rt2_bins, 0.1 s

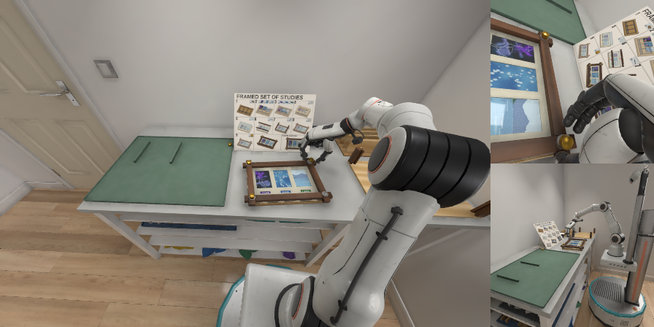R 633 -64 75, -1 0 -100, 41 91 -1, 41, tips 21 35 176, 33 97 178, 9 98 178, -14 57 94, -30 56 85. Base. Camera 22 168 609, 70 10 -71, 15 -99 0

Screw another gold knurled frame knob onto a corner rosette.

0 128 128 128 128 128 128 185 128 130 128 128 125 128 128 126 128 128 128 128 128 128 128 128 128 128
